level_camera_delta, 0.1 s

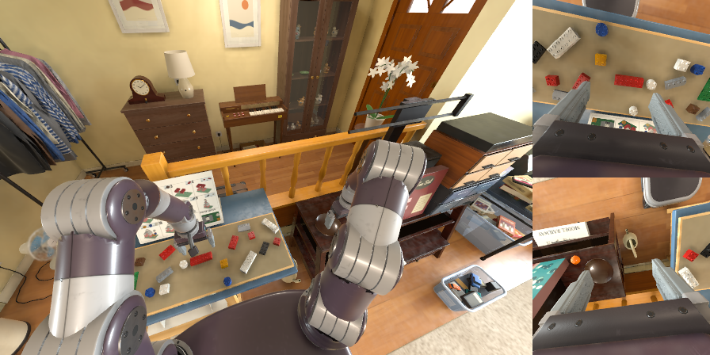R 301 640 409, 0 100 0, -96 0 -29, 94. L -258 658 309, 0 100 0, -96 0 -29, 94. Base. Camera 869, 0 69 73, 100 0 0

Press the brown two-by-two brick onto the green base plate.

R500526500500500500500 L500527500500500500500 B500500500
